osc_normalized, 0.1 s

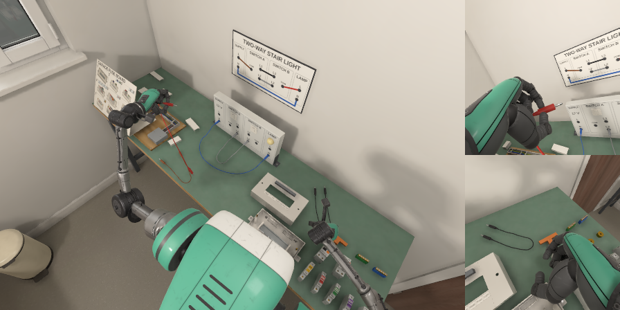R 458 -101 176, 24 45 -86, 57 -78 -26, 14, tips 18 27 107, 17 68 108, 6 44 74, -10 40 66, -21 39 59. L 341 618 465, 65 -1 -76, -70 -40 -59, 1, tips 18 -34 106, 19 -56 108, 7 -45 62, -11 -43 56, -22 -42 51. Base. Camera -61 -67 1146, 46 38 -80, 66 -75 2

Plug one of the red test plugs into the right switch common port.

[0.000, 0.000, 0.000, 0.000, 0.000, 0.000, 0.71, 0.000, 0.000, 0.000, 0.000, 0.000, 0.000, 0.000, 0.000, 0.000, 0.000, 0.000, 0.000, 0.000, 0.000, 0.000, 0.000, 0.000, 0.000, 0.000, 0.000, 0.000, 1.00, 0.000, 0.000, 0.000, 0.000, 0.000, 0.000, 0.000, 0.000, 0.000, 0.000, 0.000, 0.000, 0.000, 0.000, 0.000, 0.000, 0.000, 0.000]
